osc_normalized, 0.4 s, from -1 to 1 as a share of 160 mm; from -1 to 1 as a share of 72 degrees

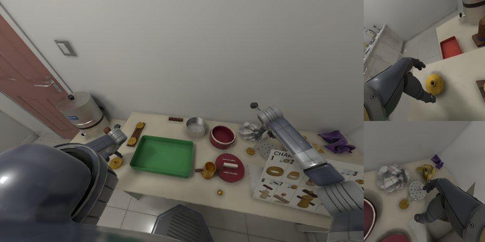R 616 -262 207, -1 0 -100, 60 -80 0, 75, tips 15 2 124, 24 92 125, 7 92 125, -10 40 66, -22 40 59. L 250 524 78, 0 0 -100, 53 -85 0, 88, tips 15 5 125, 24 -98 126, 6 -99 125, -10 -40 66, -21 -39 59. Base. Head 20 49. Camera 107 28 761, 62 23 -75, 35 -94 0

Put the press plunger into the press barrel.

[0.065, -0.064, 0.017, 0.005, -0.002, -0.038, -0.57, 0.000, 0.000, 0.000, 0.000, 0.000, 0.000, 0.000, 0.000, 0.000, 0.000, 0.000, 0.000, 0.000, 0.000, 0.000, 0.000, 0.000, 0.000, 0.000, 0.000, 0.000, -0.85, 0.000, 0.000, 0.000, 0.000, 0.000, 0.000, 0.000, 0.000, 0.000, 0.000, 0.000, 0.000, 0.000, 0.000, 0.000, 0.000, 0.000, 0.000, 0.000, 0.000]
